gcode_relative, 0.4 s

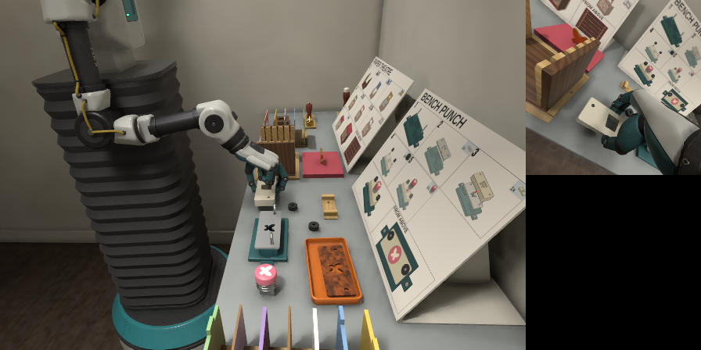R 417 -268 34, 0 0 -100, 100 -7 0, 44, tips 15 17 124, 24 76 125, 6 76 125, -10 41 58, -21 41 53. Base. Camera 439 -999 460, -3 88 -47, 100 0 -7

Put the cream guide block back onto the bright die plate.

G91 G1 X0.7 Y-36.7 Z59.6 A0.0 B0.0 C0.0 S29.5
M100 (ring) 0.1 0.8 -0.9
M100 (little) -0.2 0.6 -0.9
